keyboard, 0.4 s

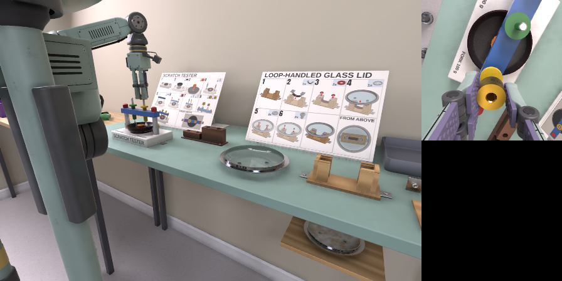R -267 84 864, 1 100 0, 17 0 99, 26. Base. Camera 274, 0 31 95, 100 2 0

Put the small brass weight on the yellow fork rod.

> d1 f10 x8
